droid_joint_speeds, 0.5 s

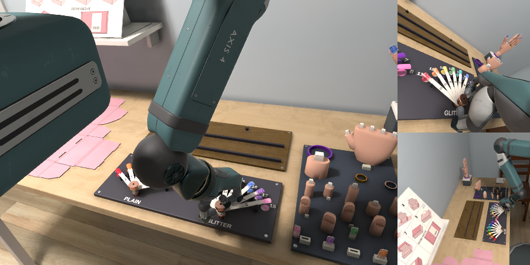R joints 33 83 133 -73 0, 300 -139 831, 0 0 -100, 84 -54 0, 18, tips 17 24 106, 17 71 108, 6 43 72. Torso joints 863. Base. Camera -45 -256 1273, 76 33 -56, 34 -93 -9

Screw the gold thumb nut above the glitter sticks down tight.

[0.00, -0.15, 0.11, 0.21, -0.01, 0.81, 0.000, 0.000, 0.000, 0.000, 0.000, 0.000, 0.000, 0.000, 0.000, 0.000, 0.000, 0.000, 0.000]
